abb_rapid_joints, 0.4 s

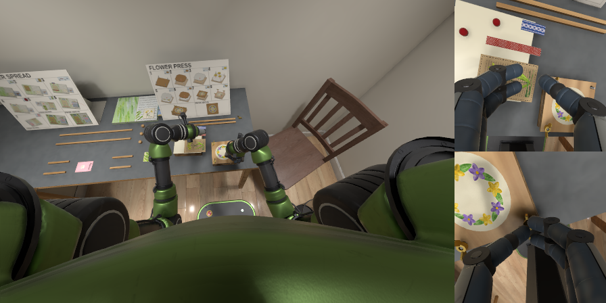R joints -17 -12 128 33 -91 131, 372 -67 59, 0 0 -100, -27 -96 0, 0, tips 0 -8 145, 12 6 147, -12 6 147. L joints -2 -6 131 45 -90 103, 483 114 141, 44 -11 -89, 6 -99 16, 18, tips 0 18 146, 12 -17 146, -12 -17 147. Torso joints 598. Base. Camera 92 -5 781, 41 -4 -91, -9 -100 0
T_ROB_R: MoveAbsJ [-17.5,-11.8,127.9,32.7,-91.2,131.2], vmax, fine, tool0;
T_ROB_R: g_MoveTo 0.0;
T_ROB_R: Set_thumb [0.0,-8.3,145.2];
T_ROB_R: Set_index [11.5,5.8,146.6];
T_ROB_R: Set_middle [-11.5,6.2,146.7];
T_ROB_L: MoveAbsJ [-2.3,-5.9,131.2,44.9,-90.5,103.3], vmax, fine, tool0;
T_ROB_L: g_MoveTo 18.2;
T_ROB_L: Set_thumb [0.0,18.4,145.8];
T_ROB_L: Set_index [11.5,-16.9,146.3];
T_ROB_L: Set_middle [-11.5,-16.9,146.6];
Set_torso [598.4];
Set_base [0.0,0.0,0.0];

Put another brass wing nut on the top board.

T_ROB_R: MoveAbsJ [-17.5,-12.0,127.3,32.6,-90.5,130.7], vmax, fine, tool0;
T_ROB_R: Set_thumb [0.0,-3.2,143.2];
T_ROB_R: Set_index [11.5,1.7,144.6];
T_ROB_R: Set_middle [-11.5,-0.1,143.7];
T_ROB_L: MoveAbsJ [-2.3,-5.9,131.1,44.9,-90.5,103.3], vmax, fine, tool0;
T_ROB_L: g_MoveTo 17.9;
T_ROB_L: Set_thumb [0.0,18.5,145.8];
T_ROB_L: Set_index [11.5,-16.8,147.1];
T_ROB_L: Set_middle [-11.5,-17.0,146.6];
Set_base [0.1,0.0,0.0];
